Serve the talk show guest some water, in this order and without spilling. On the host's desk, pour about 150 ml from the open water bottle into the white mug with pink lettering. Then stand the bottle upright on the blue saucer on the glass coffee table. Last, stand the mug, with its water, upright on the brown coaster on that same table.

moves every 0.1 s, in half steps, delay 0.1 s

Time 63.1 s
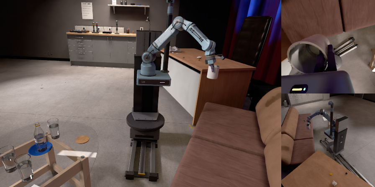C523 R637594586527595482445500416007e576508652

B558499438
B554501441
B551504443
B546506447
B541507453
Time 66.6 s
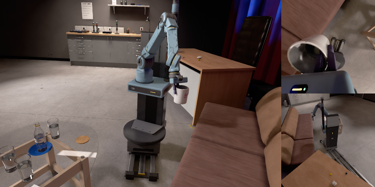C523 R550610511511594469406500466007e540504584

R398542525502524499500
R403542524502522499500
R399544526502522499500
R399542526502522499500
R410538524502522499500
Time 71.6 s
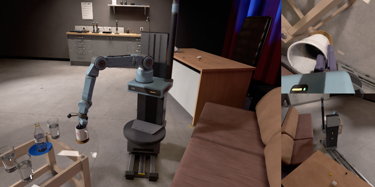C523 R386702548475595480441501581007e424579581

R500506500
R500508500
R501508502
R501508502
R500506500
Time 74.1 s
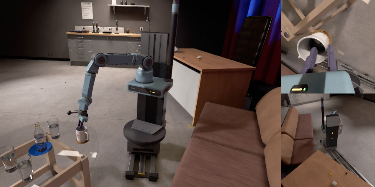C523 R386693550474595480441501581030e423570584

R537434525
R547434535
R553434537
R549444535
R542454528
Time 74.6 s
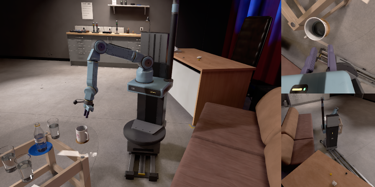C523 R398675559474595480441501581030e422550596

R530466523
R518478514
R509492506
hold
R500500500
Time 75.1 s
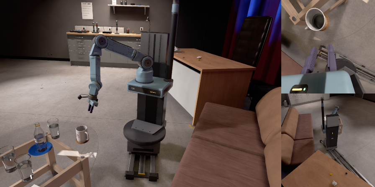C523 R403670562475595480441501581030e423545600

hold
hold
hold
hold
hold
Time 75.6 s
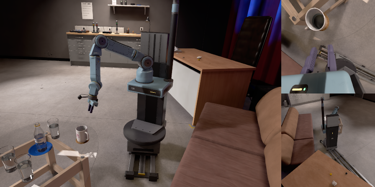C523 R403670562475595480442501581030e423545600

hold
hold
hold
hold
hold
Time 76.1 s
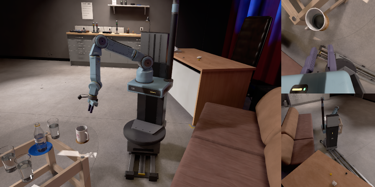C523 R403670562475595480442501581030e423545600

hold
hold
hold
hold
hold
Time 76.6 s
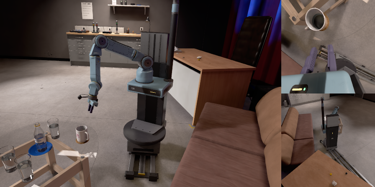C523 R403670562475595480442501581030e423545600

done
